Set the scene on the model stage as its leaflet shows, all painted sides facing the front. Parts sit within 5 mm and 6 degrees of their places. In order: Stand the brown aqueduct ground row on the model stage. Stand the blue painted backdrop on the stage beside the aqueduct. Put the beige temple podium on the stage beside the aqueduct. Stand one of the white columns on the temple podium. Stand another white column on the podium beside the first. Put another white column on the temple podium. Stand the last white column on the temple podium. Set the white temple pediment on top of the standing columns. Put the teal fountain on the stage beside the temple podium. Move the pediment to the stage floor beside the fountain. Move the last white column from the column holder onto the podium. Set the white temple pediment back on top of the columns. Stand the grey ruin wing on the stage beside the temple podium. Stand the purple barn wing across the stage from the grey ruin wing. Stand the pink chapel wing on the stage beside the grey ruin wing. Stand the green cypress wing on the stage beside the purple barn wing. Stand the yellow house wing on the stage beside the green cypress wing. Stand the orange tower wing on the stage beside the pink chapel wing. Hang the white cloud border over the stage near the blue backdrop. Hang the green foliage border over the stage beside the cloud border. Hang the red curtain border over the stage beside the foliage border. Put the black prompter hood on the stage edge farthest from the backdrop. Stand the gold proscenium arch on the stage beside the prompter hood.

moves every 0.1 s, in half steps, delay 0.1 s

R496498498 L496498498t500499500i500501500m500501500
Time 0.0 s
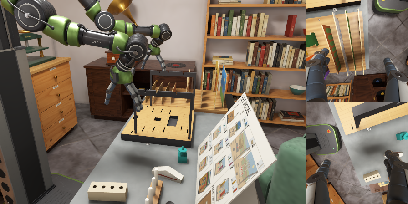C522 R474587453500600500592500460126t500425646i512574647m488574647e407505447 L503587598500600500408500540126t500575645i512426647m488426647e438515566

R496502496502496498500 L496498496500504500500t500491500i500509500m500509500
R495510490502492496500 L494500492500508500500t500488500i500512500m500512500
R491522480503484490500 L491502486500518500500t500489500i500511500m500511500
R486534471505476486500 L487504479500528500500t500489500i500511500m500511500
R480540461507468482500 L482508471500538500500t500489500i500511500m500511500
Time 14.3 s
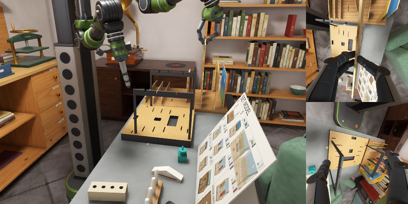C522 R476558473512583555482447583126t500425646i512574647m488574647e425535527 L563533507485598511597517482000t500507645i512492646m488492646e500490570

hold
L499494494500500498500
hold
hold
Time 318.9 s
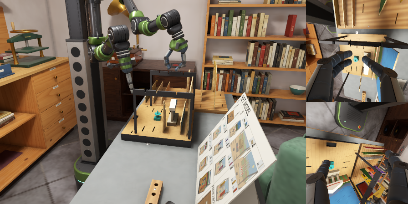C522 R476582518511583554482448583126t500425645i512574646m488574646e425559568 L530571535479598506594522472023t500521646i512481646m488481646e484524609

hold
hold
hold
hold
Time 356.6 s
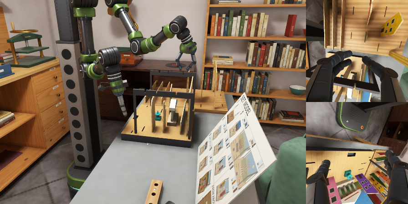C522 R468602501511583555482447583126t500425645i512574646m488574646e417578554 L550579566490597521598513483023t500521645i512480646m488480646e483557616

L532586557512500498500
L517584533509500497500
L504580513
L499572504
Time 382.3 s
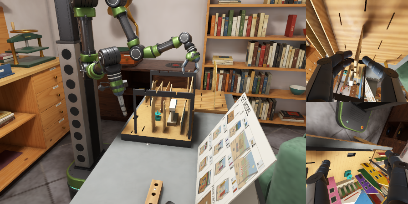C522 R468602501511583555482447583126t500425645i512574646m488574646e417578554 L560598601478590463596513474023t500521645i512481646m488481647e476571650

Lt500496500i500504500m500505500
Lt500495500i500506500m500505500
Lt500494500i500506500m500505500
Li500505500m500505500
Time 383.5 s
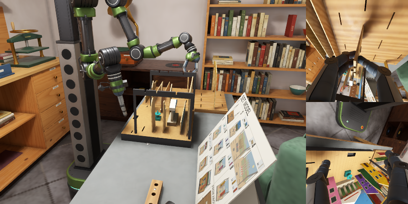C522 R468602501511583555482447583126t500425645i512574646m488574646e418578554 L560598601478590463596513474000t500508644i512493646m488493646e476571649

L498470502
L496458501
L488454500500500502500
L468454495501500504500
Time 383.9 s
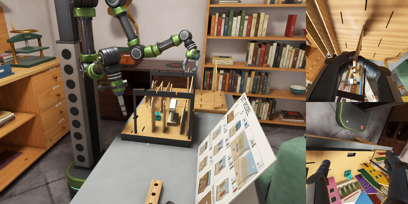C522 R468602501511583555482447583126t500425645i512574646m488574646e418578554 L560592601478590463596513474000t500507644i512493646m488492646e478570649

L443458489501500506500
L418460483503502509500
L404462481502502510500
L408466482502502510500
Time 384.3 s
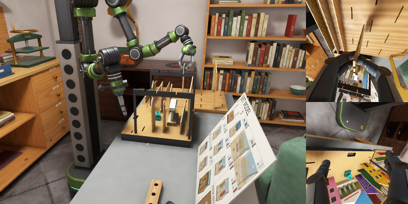C522 R468602501511583555482447583126t500425645i512574646m488574646e417578554 L548585599474590464595517474000t500507644i512493646m488492646e473572648

L420472484501500508500
L441480489501500506500
L458486494
L476492496499502504500
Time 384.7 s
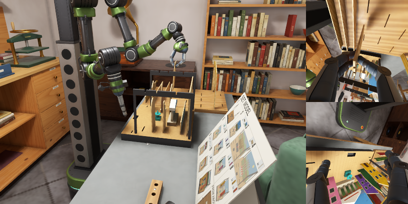C522 R468602501511583555482447583126t500425645i512574646m488574646e418578554 L537581596471589465594521474000t500507644i512493646m488492646e469574648

hold
hold
L500498502
hold
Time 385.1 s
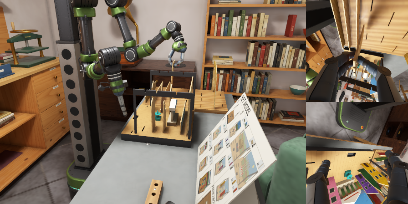C522 R468602501511583555482447583126t500425645i512574646m488574646e418578554 L535581596470589465594522474000t500507644i512493646m488492646e468574648

B500499500
B500490501
B500478502
B501471503
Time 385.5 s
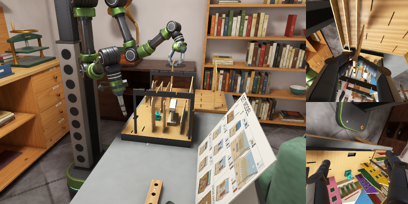C522 R468601499511583555482448583126t500425645i512574646m488574646e417578550 L535581594470588464594522474000t500507644i512493646m488492646e468574645

B501477502
hold
Lt500476486i500523488m500522488
hold
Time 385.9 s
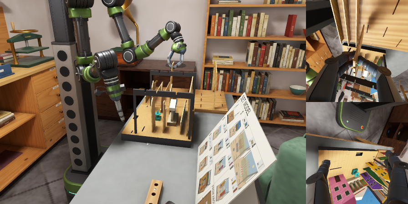C522 R467603490511582556481447582126t500425645i512574646m488574646e416578544 L533581585470589466594522474000t500507644i512493646m488493646e466574639

hold
hold
hold
hold
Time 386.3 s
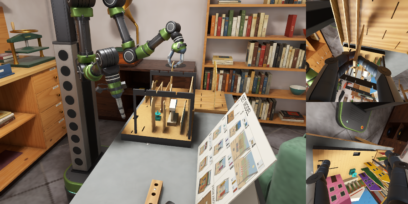C522 R467602492511583555481447583126t500425645i512574646m488574646e416578544 L534581588470589465594522474000t500507644i512493646m488493646e467574639

hold
hold
hold
L488490498497502504500
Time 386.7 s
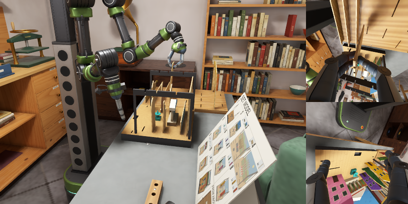C522 R467602492511583555481447583126t500425645i512574646m488574646e416578544 L534581587470589465594522474000t500507644i512493646m488493646e467574639

L474480486497504508500
L454462470494508513500
L436450459491512519500
L421438449486514524500
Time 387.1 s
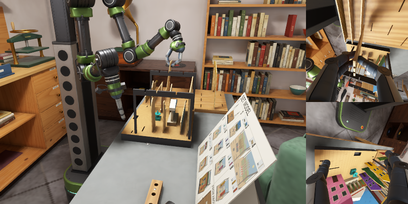C522 R467602492511583555481447583126t500425645i512574646m488574646e416578544 L527576583463585463591527470000t500507644i512493646m488493646e468573638

L414432440483516528500
L414430430483516528500
L417434420483514528500
L428442406488512526500
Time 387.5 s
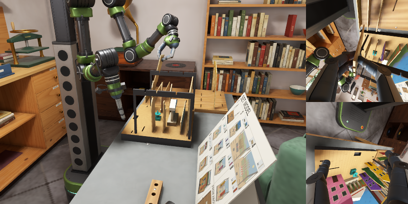C522 R467602492511583555481447583126t500425645i512574646m488574646e416578544 L513564571447575460583537459000t500507644i512493646m488493646e470572633

L440450393494508525500
L456460382501504520500
L469470374508500515500
L482480370511498508500
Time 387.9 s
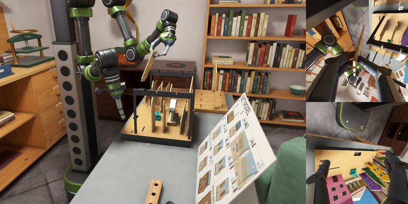C522 R467602492511583555481447583126t500425645i512574646m488574646e416578544 L504557552436567462576547456000t500507644i512493646m488493646e475567622

L487490366512496502500
L489502367513494492500
L486512368513492484500
L482524372510492475500
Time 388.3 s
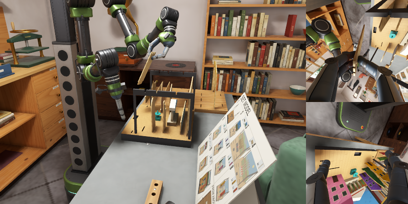C522 R467602492511583555481447583126t500425645i512574646m488574646e416578544 L502557528438571466578550462000t500507644i512493646m488493646e477559607

L477534375507492471500
L471542378503490466500t500477487i500523487
L466548381502490464500
L462552385500490464500
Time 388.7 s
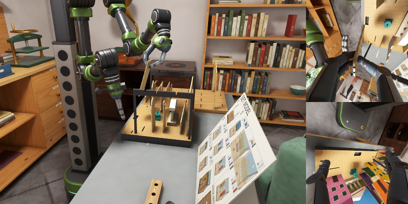C522 R467602492511583555481447583126t500425645i512574646m488574646e416578544 L498563506453582466587536467000t500507644i512493646m488493646e471554596

L461558389498490463500
L466568397498490463500
L471576412497492467500
L479582442498494475500
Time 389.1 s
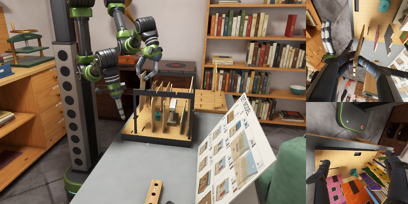C522 R467602492511583555481447583126t500425645i512574646m488574646e416578544 L493575488472589465594518472000t500507644i512493646m488493646e463551589

L489578470497496483500
L495566491497498491500
L500548502
L499528504
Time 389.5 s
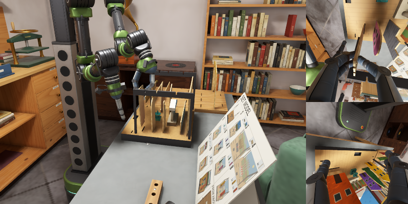C522 R467602492511583555481447583126t500425645i512574646m488574646e416578544 L491587483479591463596511473000t500508644i512493646m488493646e460553589

L499512504
hold
hold
hold
L502500502498498500500
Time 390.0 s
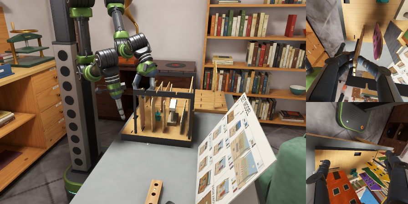C522 R467602492511583555481447583126t500425645i512574646m488574646e416578544 L491589483479591463596511473000t500508644i512493646m488493646e459553589

L502500502498494500500
L502502502
hold
hold
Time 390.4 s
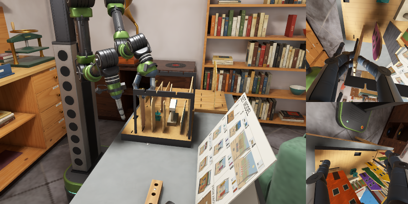C522 R467602492511583555481447583126t500425645i512574646m488574646e416578544 L492589483480590462596511476000t500508644i512493646m488493646e459553590

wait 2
L497500504
L497502506
L497504506
L497504504
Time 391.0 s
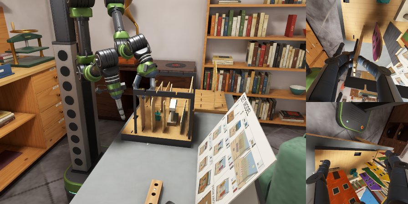C522 R467602492511583555481447583126t500425645i512574646m488574646e416578544 L492590484480590462596511476000t500508644i512493646m488493646e459554590

hold
L498502502
L498502502
hold
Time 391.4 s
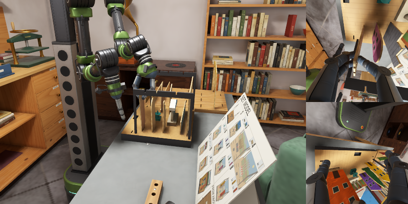C522 R467602492511583555481447583126t500425645i512574646m488574646e416578544 L492590484480590462596511476000t500507644i512493646m488493646e459554590

L497502504
L497504504
L499506504
L500510502
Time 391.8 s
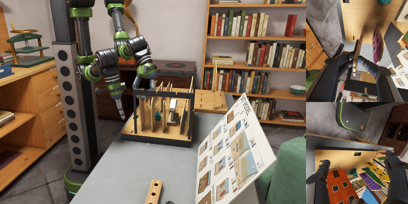C522 R467602492511583555481447583126t500425645i512574646m488574646e416578544 L491591484480590462596511476000t500508644i512493646m488493646e459554590

L500512502502500502500
L500512502
L500512502
L500512502
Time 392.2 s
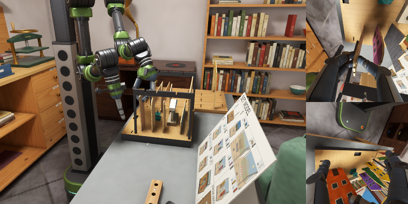C522 R467602492511583555481447583126t500425645i512574646m488574646e416578544 L492594484479590463596512476000t500508644i512493646m488493646e459554590

L498512502
L498508502
L498506502
Lt500478487m500523487
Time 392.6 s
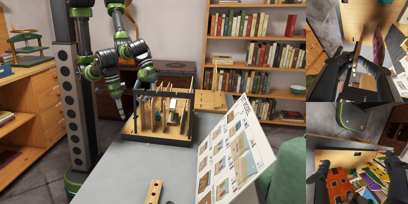C522 R467602492511583555481447583126t500425645i512574646m488574646e416578544 L492595483479590462596512476000t500507644i512493646m488493646e459554590

L500498502
hold
L498498502
hold
hold
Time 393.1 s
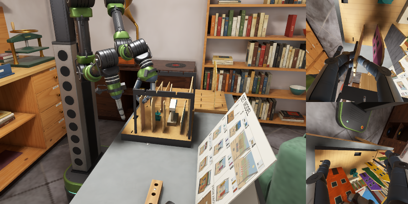C522 R467602491511583555481447583126t500425645i512574646m488574646e416578544 L492595483479590463596512476000t500508644i512493646m488493646e459554590

hold
Lt500483491i500518491m500517491
Lt500494497i500506497m500506497
Lt500501500i500499500m500499500
Lt500502500i500498500m500498500
Lt500503500i500497500m500497500
Lt500504500i500496500m500496500
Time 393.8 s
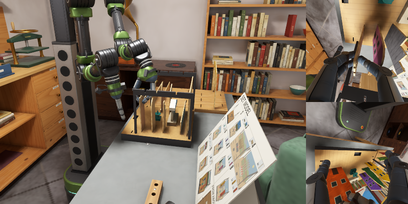C522 R467602492511583555481447583126t500425645i512574646m488574646e416578544 L492595483479590463596512476003t500511645i512491646m488490646e459554590

Lt500511500i500489500m500490500
Lt500509500
Lt500506501
Lm500497501
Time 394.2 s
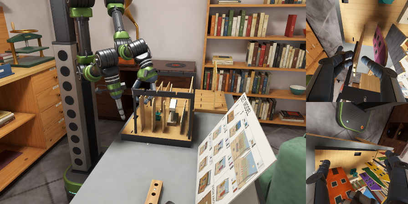C522 R467602492511583555481447583126t500425645i512574646m488574646e416578544 L492595483479590463596512476022t500520645i512481646m488481646e459554590

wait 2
L500494502
L500482502
L500464502
L497440504
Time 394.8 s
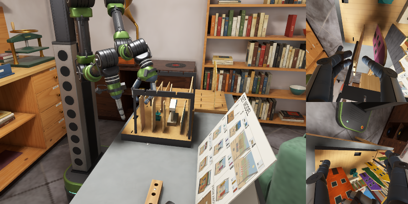C522 R467602492511583555481447583126t500425645i512574646m488574646e416578544 L492594483479590463596512476023t500521646i512480646m488480647e459553590

L499422506500502500500
L510412524504502503500
L525416546507502507500
L543430576508502511500
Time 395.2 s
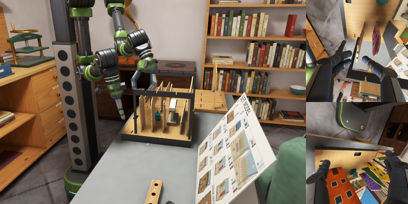C522 R467602492511583555481447583126t500425645i512574646m488574646e416578544 L493581485478591464596513475023t500521646i512480646m488480647e461552589

L555448598510504514500
L565462612512504514500
L569468616514504514500
L566474618514504514500
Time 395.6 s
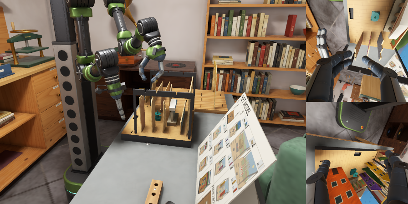C522 R467602492511583555481447583126t500425645i512574646m488574646e416578544 L502572501471591469594521475023t500521646i512480646m488480647e468554594

L564478619514504514500
L560484623512506512500
L557486626511504510500
L552494630509504507500
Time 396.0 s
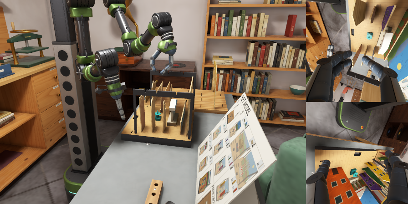C522 R467602492511583555481447583126t500425645i512574646m488574646e416578544 L513568522463590477592531474023t500521646i512480646m488480647e475556602

L546500631508504503500
L540510630506504501500
L534520631506504499500
L530532630504504499500
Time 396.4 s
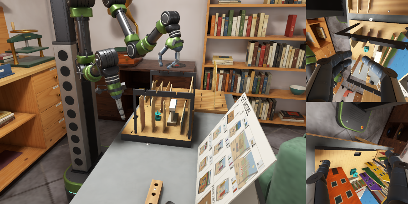C522 R467602492511583555481447583126t500425645i512574646m488574646e416578544 L521569544461590481591533474023t500521646i512480646m488480647e477562612

L526542628505504497500
L523554623503504496500
L520562619503504494500
L516570616503504492500
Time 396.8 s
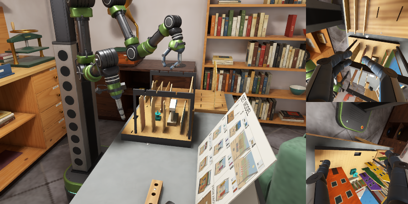C522 R467602492511583555481447583126t500425645i512574646m488574646e416578544 L526576565462591483591532472023t500521646i512480646m488480647e473568625

L510574613506502489500
L505582610510502487500
L498588603513500484500
L489594595517498480500
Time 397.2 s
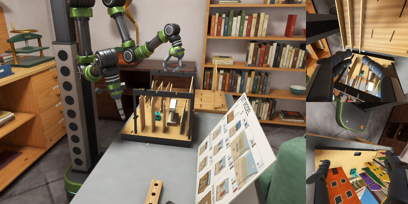C522 R467602492511583555481447583126t500425645i512574646m488574646e416578544 L528590585468594487592528472023t500521646i512480646m488480647e463574637

L483600584520496475500
L479606568522494475500
L478610549522494477500
L483604528515496484500
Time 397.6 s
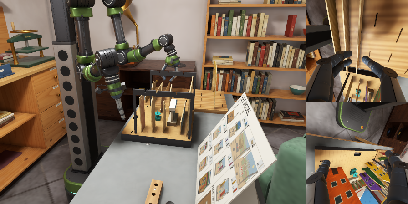C522 R467602492511583555481447583126t500425645i512574646m488574646e416578544 L526607599481598497596518477023t500521646i512480646m488480647e448578645

L492590513510498489500
L497568504
L500548502
L498526502
